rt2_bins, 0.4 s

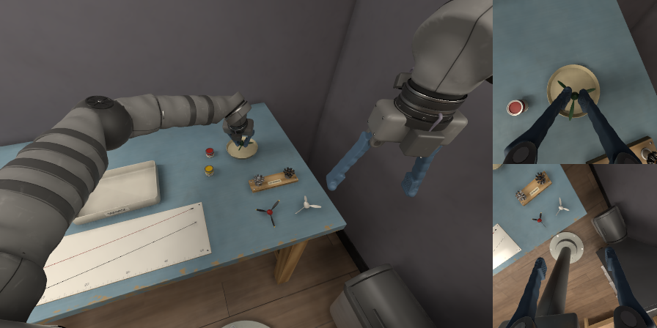R 367 -195 308, 0 0 -100, 0 -100 0, 124. L 746 92 54, 44 -2 -90, -7 -100 -1, 15. Camera 99 8 626, 68 7 -73, 10 -99 0

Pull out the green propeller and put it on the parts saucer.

0 128 128 128 128 128 128 0 128 128 116 128 128 128 254
